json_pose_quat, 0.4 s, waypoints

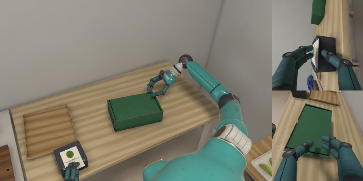R 541 -389 140, 30 64 -70, 95 -23 20, 21, tips 0 -20 145, 12 19 147, -12 19 147. L 458 148 75, 72 -67 -18, -21 5 -98, 20, tips 0 18 145, 12 -19 146, -12 -19 147. Base. Camera -105 351 1028, 54 -51 -67, -67 -74 3
{"right": {"position": [0.541, -0.389, 0.140], "rotation": [0.159, -0.700, -0.601, -0.350], "gripper": 0.021, "thumb": [0.000, -0.020, 0.145], "index": [0.012, 0.019, 0.147], "middle": [-0.012, 0.019, 0.147]}, "left": {"position": [0.458, 0.148, 0.075], "rotation": [0.224, -0.344, 0.689, -0.598], "gripper": 0.020, "thumb": [0.000, 0.018, 0.145], "index": [0.012, -0.019, 0.146], "middle": [-0.012, -0.019, 0.147]}, "base": [0.000, 0.000, 0.000]}

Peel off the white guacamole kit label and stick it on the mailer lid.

{"right": {"rotation": [0.159, -0.699, -0.603, -0.349], "gripper": 0.022, "thumb": [0.000, -0.020, 0.146]}, "left": {"gripper": 0.009, "thumb": [0.000, 0.012, 0.145], "index": [0.012, -0.013, 0.147], "middle": [-0.012, -0.012, 0.147]}, "base": [0.001, 0.000, 0.000]}
